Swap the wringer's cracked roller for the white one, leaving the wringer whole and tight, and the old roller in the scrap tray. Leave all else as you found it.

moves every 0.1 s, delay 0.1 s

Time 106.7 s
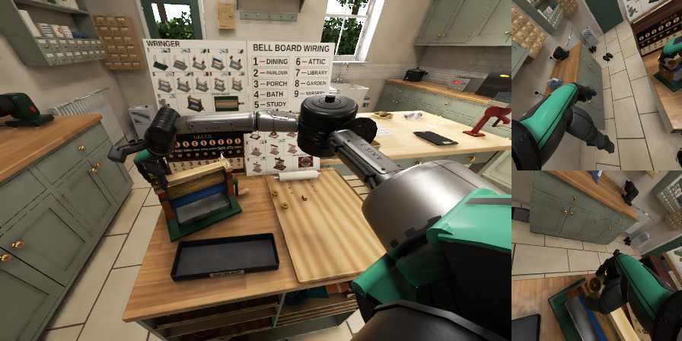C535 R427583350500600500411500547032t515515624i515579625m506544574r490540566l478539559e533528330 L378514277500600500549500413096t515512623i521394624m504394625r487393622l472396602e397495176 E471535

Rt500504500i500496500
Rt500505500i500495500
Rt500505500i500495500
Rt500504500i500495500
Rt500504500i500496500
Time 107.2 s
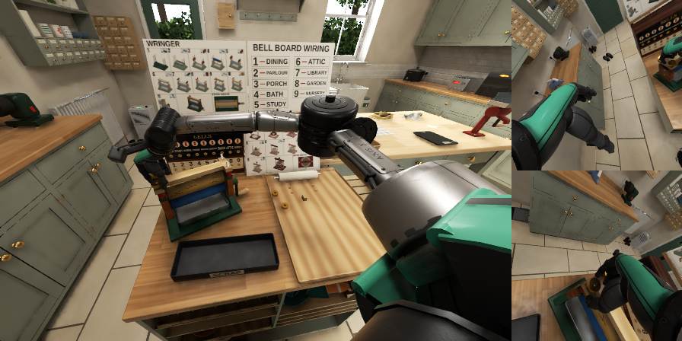C535 R427583350500600500411500547026t515519624i515575625m506544574r490540566l478539559e533528330 L378514277500600500549500413096t515512623i521394624m504394625r487393622l472396602e397495176 E471535

Ri500496500
Rt500504500i500496500
Rt500504500i500496500
Rt500504500i500496500
Rt500504500i500496500
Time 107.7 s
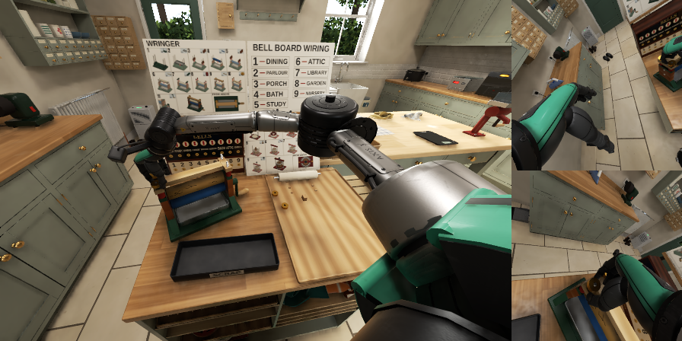C535 R427583350500600500411500547018t515524624i515569625m506544574r490540566l478539559e533528330 L378514277500600500549500413096t515512623i521394624m504394625r487393622l472396602e397495176 E471535

Rt500504500i499500500
Rt500504500i500501500
Rt499500500i500498500
Rt500505498i501491498m500500499l501500499
Rt501510497i502486496m500500497r500500497l501500497
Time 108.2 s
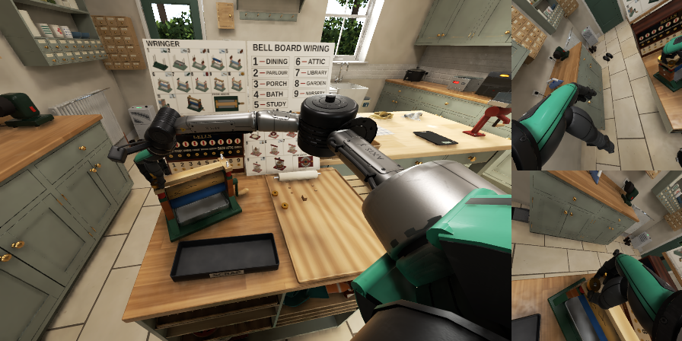C535 R427583350500600500411500547014t515527625i515569626m507544574r490540566l478539559e533528330 L378514277500600500549500413096t515512623i521394624m504394625r487393622l472396602e397495176 E471535

Rt501514496i502484495
Ri502486496m500500497r500500497
Rm500500497r500500497l501501498
Rm500500497l501501498
Rm500500497r500500497l501501498
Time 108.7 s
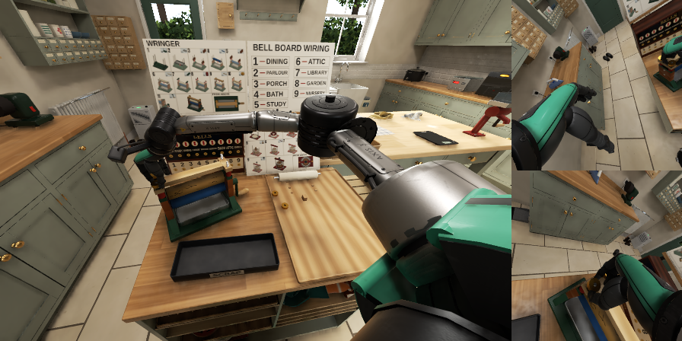C535 R427583350500600500411500547012t515529624i515566625m507544569r490540562l479540556e533528330 L378514277500600500549500413096t515512623i521394624m504394625r487393622l472396602e397495176 E471535

Rt502513497m500500497r500501497l500500498
R501499500500499500500
R501498500500496500500m500500497r500501497l500500498
R500497500500493500500
R500495500500492500500
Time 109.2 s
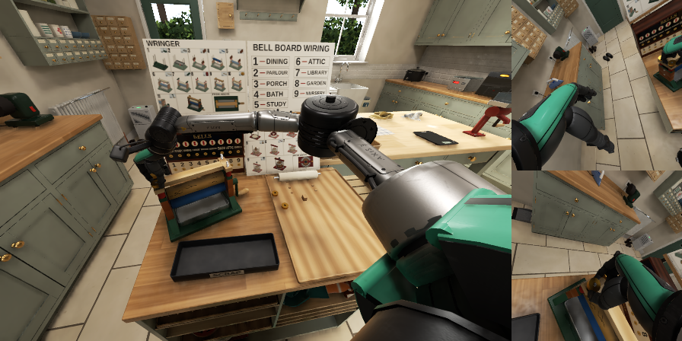C535 R427583350500600500410500543012t515529624i515566625m507544565r490541558l479540553e534529330 L378514277500600500549500413096t515512623i521394624m504394625r487393622l472396602e397495176 E471535

R501495500500493500500m500501498r500501499l500501499
R501497500500496500500
hold
Rr500501499l500501499
hold
R500495500
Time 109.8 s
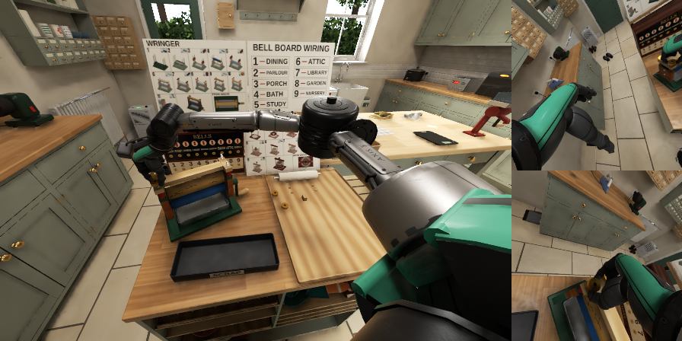C535 R427582350500600500407500536012t515529624i515566625m507545563r490542556l478542551e534529330 L378514277500600500549500413096t515512623i521394624m504394625r487393622l472396602e397495176 E471535

R501484500
R502476500
R506479503500501500500
R513487507500502500500
R521495512500503500500
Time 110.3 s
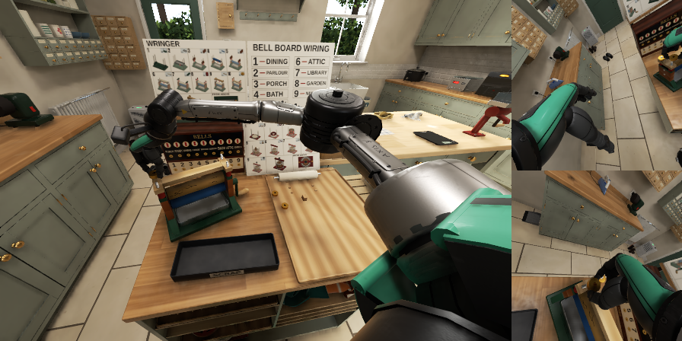C535 R430573352500600500407500537012t516529624i515566625m507545563r490542556l478542551e536526330 L378514277500600500549500413096t515512623i521394624m504394625r487393622l472396602e397495176 E471535

R529498517500505500500
R538499522500507500500
R544499525500508500500
R547500527500508500500
R548500528500508500500e536499496
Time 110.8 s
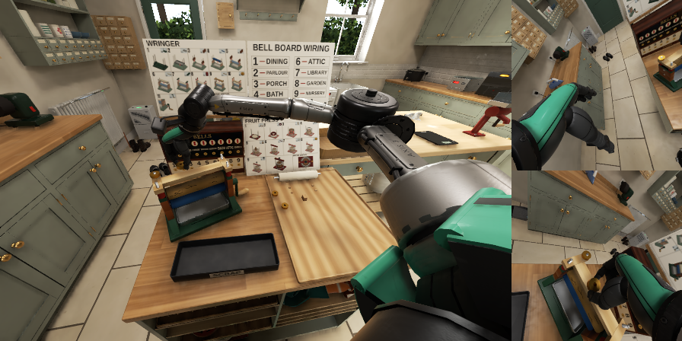C535 R447573362500600501412500547012t516529624i515566625m507545563r490542556l478542551e549526331 L377514277500600500549500413096t515512623i521394624m504394625r487393622l472396602e397495176 E471535

R548499528500508500500
R547498527500508500500
R547501527499508499500
R548501526499509499500
R549504524500509500500
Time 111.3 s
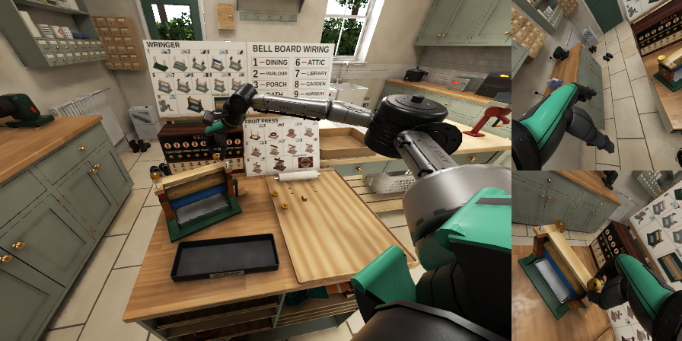C535 R472574377500600500420500559012t516529624i515566625m507545563r490542556l478542551e568528328 L377515277500600500549500413096t515512623i521394624m504394625r487393622l472396602e396496176 E471535

R549510518500509500500
R548518508500510500500
R546525498500510499500
R541532489500509499500
R536536483500508500500
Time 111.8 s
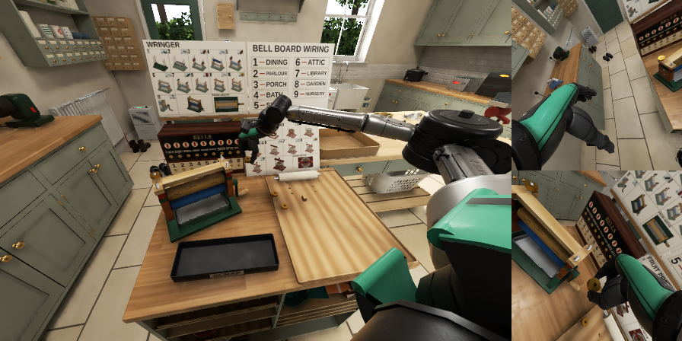C535 R498583381500600500431500573012t516529624i515566625m507545563r490542556l478542551e585532321 L377514277500600500549500413096t515512623i521394624m504394625r487393622l472396602e396496176 E471535

R534537480500508500500
R534538479500508500500
R533538479499508500500
R533538479499509500500
R533537479500509500500
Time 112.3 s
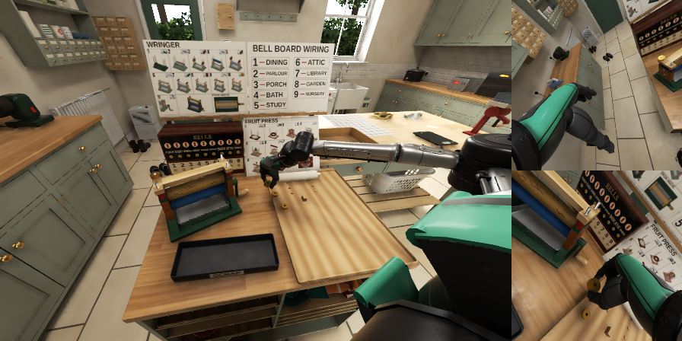C535 R517605370500600500445500583012t516529624i515566625m507545563r490542556l478542551e603538307 L377514277500600500549500413096t515512623i521394624m504394625r487393622l472396602e396496176 E471535

R533538479500508500500
R533537480500508500500
R531537481499508500500
R524537485499506500500
R516536490500504500500
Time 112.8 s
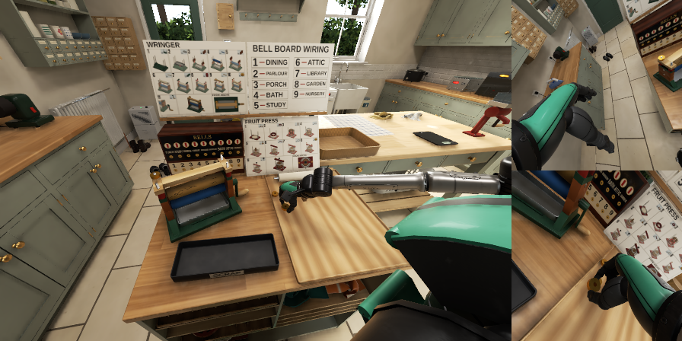C535 R534625360500600500457500590012t516529624i515566625m507545563r490542556l478542551e610539298 L377514277500600500549500413096t515512623i521394624m504394625r487393622l472396602e396496176 E471535

R507531495
R501524499
R500517501
R500511500
R500505500
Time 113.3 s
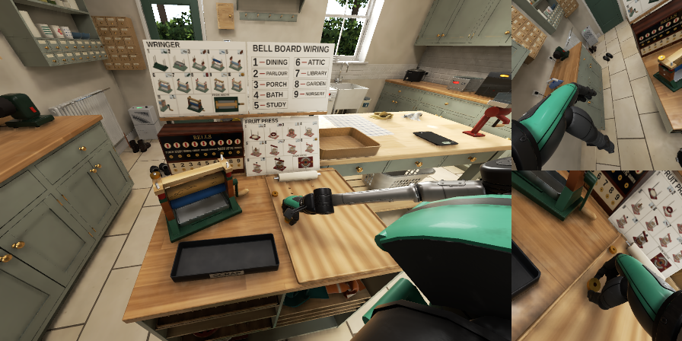C535 R536637359500600500458500591012t516529624i515566625m507545563r490542556l478542551e607541301 L377514277500600500549500413096t515512623i521394624m504394625r487393622l472396602e397496176 E471535

R500501499
hold
hold
Rt500509498i501491498
Rt500502500i500498500
Rt500499500i500501500
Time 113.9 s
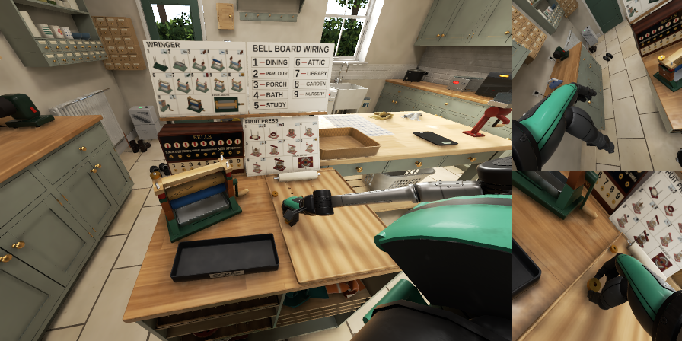C535 R536637358500600500458500591012t515529624i515566625m507545563r490542556l478542551e607541301 L377514277500600500549500413096t515512623i521394624m504394625r487393622l472396602e397496176 E471535

Rt500499500i500501500
Rt500498500i500502500
Rt500497500i500502500
Rt500491500i500507500m500499503r500499502l500499501
Rt500485500i500510500m500499507r500497503l501497503
Rt500485499m500498507r500498506l501497504
Rt500488499m500499507r500499504l501498505
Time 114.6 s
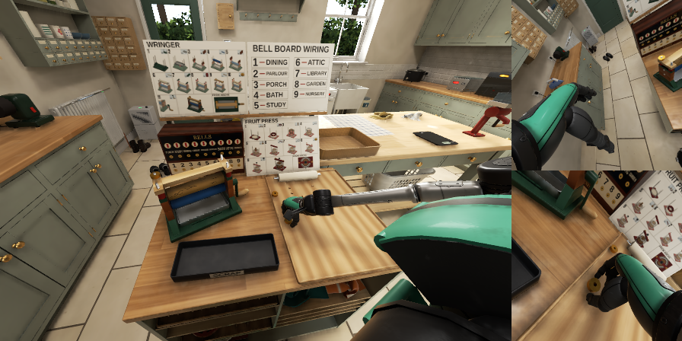C535 R536637358500600500458500591024t515520624i515575625m507544566r490541557l478541552e607541301 L377514277500600500549500413096t515512623i521394624m504394625r487393622l472396602e397496176 E471535

Rt500497500m499500505r500500503
Rt500502501r500500502
Rt500504501r500500502l500500502
Rt500504500m500500501r500500502
R500495501r500500502l500500502
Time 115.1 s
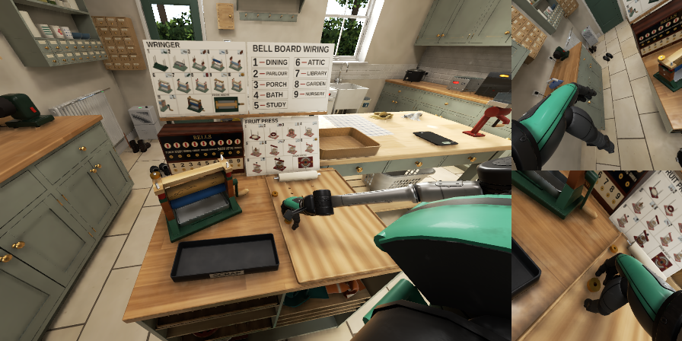C535 R536637358500600500458500591034t515512625i515579625m506543573r490540563l479539557e607541301 L377514277500600500549500413096t515512623i521394624m504394625r487393622l472396602e397496176 E471535

R500482501r500500502
R498470502l500500501
R492465506500501500500r500500501
R484465511500503500500
R475466518500504500500
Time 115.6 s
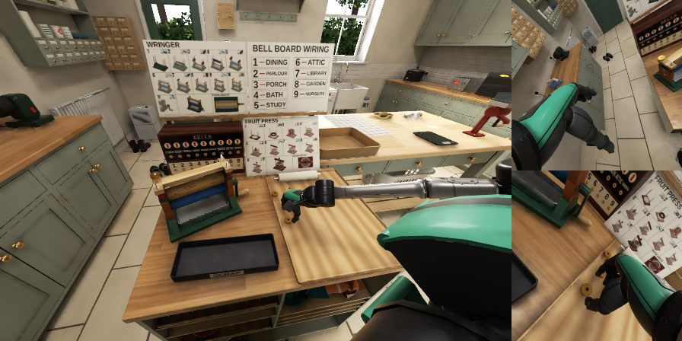C535 R533625360500600500459500591032t515515624i515579625m506543574r490540565l478539559e609539299 L377514277500600500549500413096t515512623i521394624m504394625r487393622l472396602e396496176 E471535

R469468524500505500500
R466468527500505499500
R465468527500506499500
R465467527500506500500
R465467527500506500500e469494528
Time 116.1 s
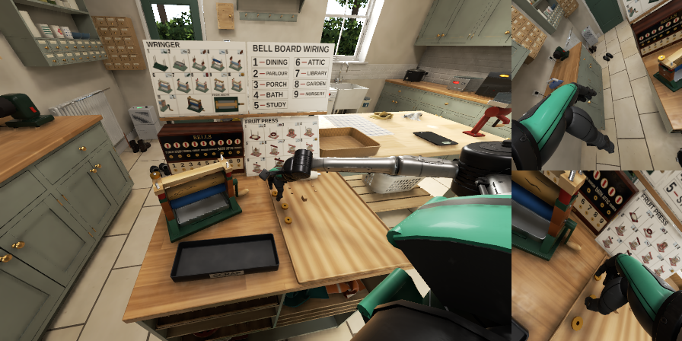C535 R517608373501600500468500595032t515515624i515579625m506543574r490540565l478539559e597539312 L377514277500600500549500413096t515512623i521394624m504394625r487393622l472396602e397496176 E471535

R465467526500506500500
R465467527501506500500
R465468527501505500500
R465468526501505500500
R464468524500506500500
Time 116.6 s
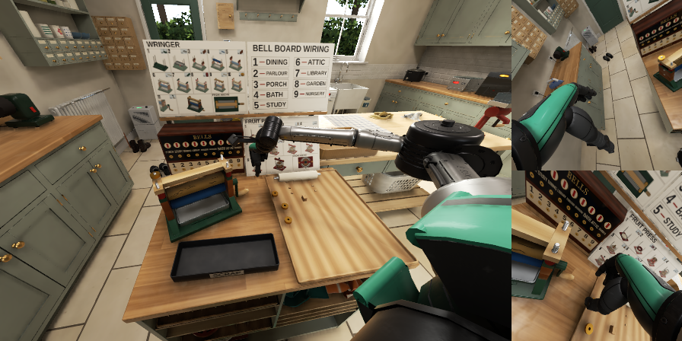C535 R500592386500600500477500597032t515515624i515579625m506543574r490540565l478539559e582536323 L377514277500600500549500413096t515512623i521394624m504394625r487393622l472396602e397496176 E471535

R461470520500507500500
R456473512501507500500
R453480501501507500500
R451487490501506500500
R451493481501506500500
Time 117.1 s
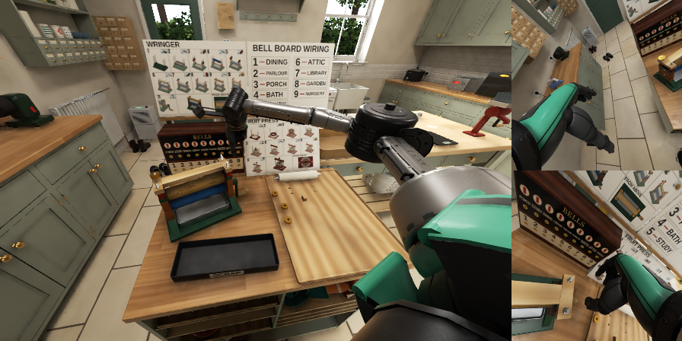C535 R476577393500600500490500600032t515515624i515579625m506543574r490540565l478539559e553531331 L377514277500600500549500413096t515512623i521394624m504394625r487393622l472396602e397496176 E471535

R452497476501506500500
R453499473500506500500
R453500472500506500500
R452500472500505500500
R452500472500505500500
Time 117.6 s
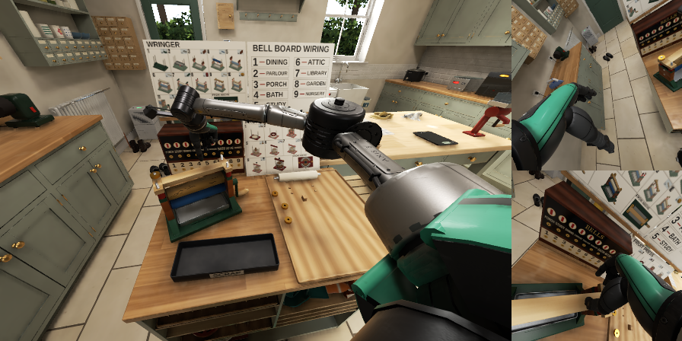C535 R453576382501600500500500600032t515515624i515579625m506543574r490540565l478539559e534530330 L377514277500600500549500413096t515512623i521394624m504394625r487393622l472396602e397496176 E471535

R453500472500506501500
R455500473501506501500
R458501475501505500500
R465501479500504500500
R474501484500503500500
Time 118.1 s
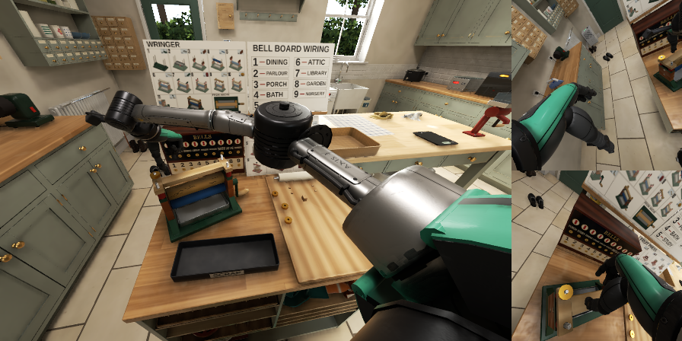C535 R427576367500600500511500599032t515515624i515579625m506543574r490540565l478539559e505530317 L377514277500600500549500413096t515512623i521394624m504394625r487393622l472396602e397496176 E471535

R483503490
R491504495500501500500
R497503498
hold
R500500500
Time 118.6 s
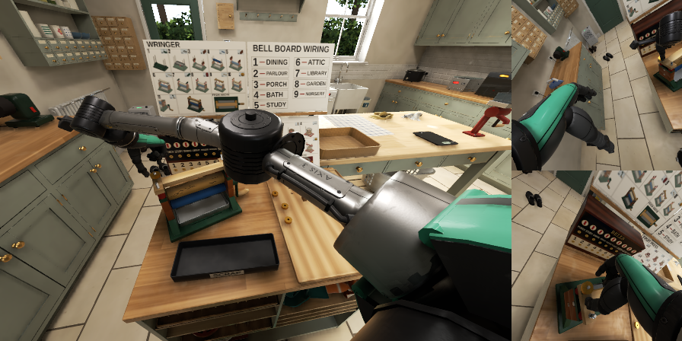C535 R420578363500600500513500599032t515515624i515579625m506543574r490540565l478539559e499531313 L377514277500600500549500413096t515512623i521394624m504394625r487393622l472396602e397496176 E471535

hold
hold
R500508500
R500516500
R500518500
R500513500
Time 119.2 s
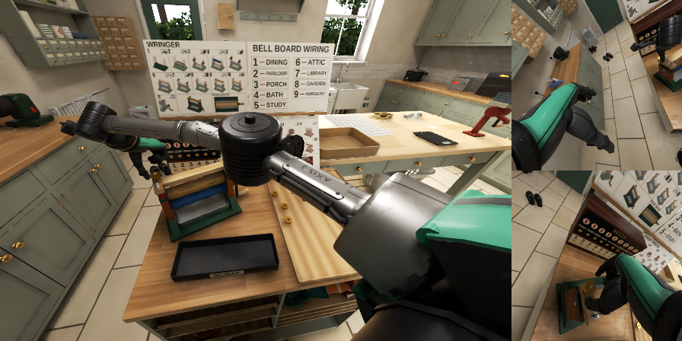C535 R420581363501600500513500599032t515515624i515579625m506543574r490540565l478539559e499532313 L377514277500600500549500413096t515512623i521394624m504394625r487393622l472396602e397496176 E471535

R500507500
hold
hold
Rt500502500i500497500
Rt500505500i500495500
Ri500495500
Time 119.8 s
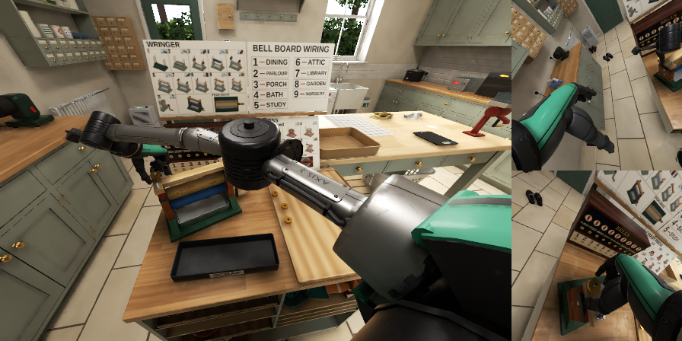C535 R420585363500600500513500599030t515515624i515578625m506543574r490540565l478539559e499534313 L377514277500600500549500413096t515512623i521394624m504394625r487393622l472396602e397496176 E471535

Rt500504500i500495500
Rt500504500i500495500
Ri500495500
Rt500503500i500495500
Rt500503500i500495500
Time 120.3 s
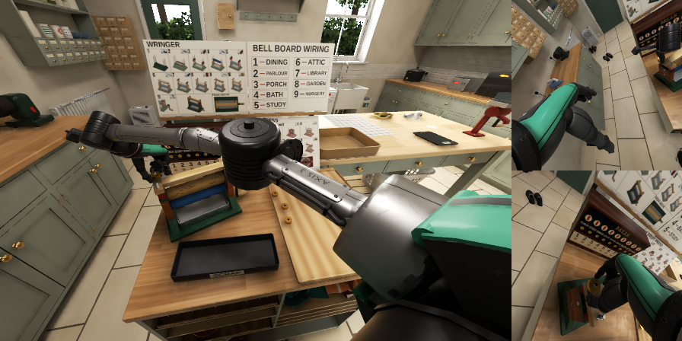C535 R420585363500600500513500599020t515522624i515571625m506543574r490540565l478539559e499534313 L377514277500600500549500413096t515512623i521394624m504394625r487393622l472396602e397496176 E471535

Rt500504500i500495500
Ri500495500
Rt500504500i500497500
Rt499500500
Rt500510498i501488497m500500499r500500499l501500499
Rt501520494i503478492m500500497r500500497l501501498
Rt503528490i505471488l501501497
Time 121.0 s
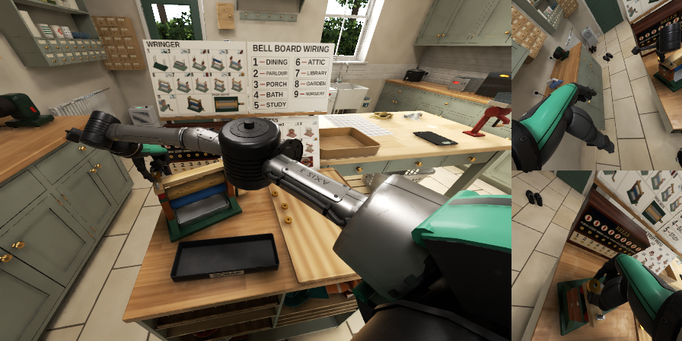C535 R420585363500600500513500599014t515526624i515565626m506543573r490540565l479539559e499534313 L377514277500600500549500413096t515512623i521394624m504394625r487393622l472396602e397496176 E471535

Ri505473489m500500497r500500497
Rt503528491i505472489m500500497r500500497l500500498
Rm500500497l500500498
Rm500500497r500500497l500500498
R500500500501498501500
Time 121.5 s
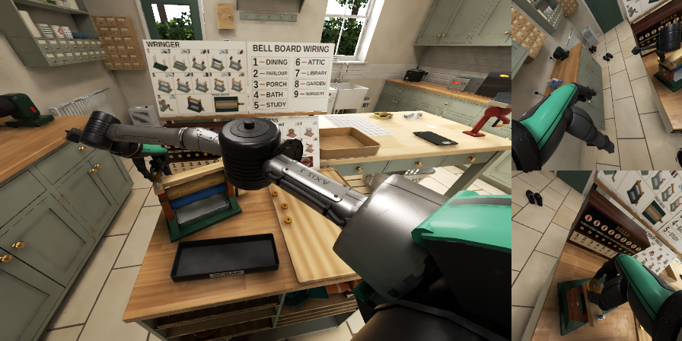C535 R420585363500600500513500599012t515527624i516564626m506543569r491540561l479540555e499534313 L377514277500600500549500413096t515512623i521394624m504394625r487393622l472396602e397496176 E471535

R500500500501487500500t504527490i504472488m500500497r500501497l500501498
R500500500500475500500
R501500500500468500500m500500497l500501498
R501499500500467500500t501526490m500501498r499501499l500501498
R500499500500467500500
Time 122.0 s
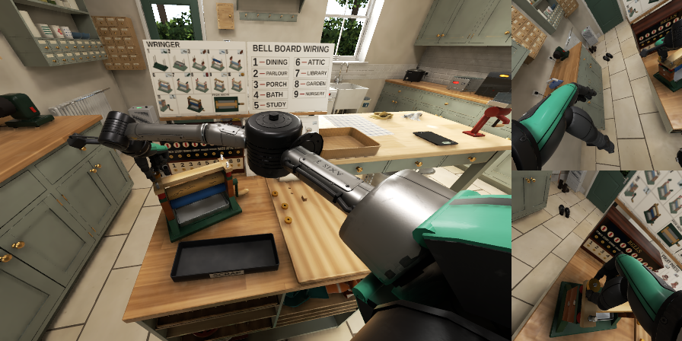C535 R420585363500600501472499596011t520528624i515564625m506544564r490541557l478541552e511533322 L377514277500600500549500413096t515512623i521394624m504394625r487393622l472396602e396496176 E471535

R500499499500467500500t497526491m500501499r499501499
R500499499500467500500
R500499499499469500500
R501499499499480501500t498525491m500501499r500502499
hold
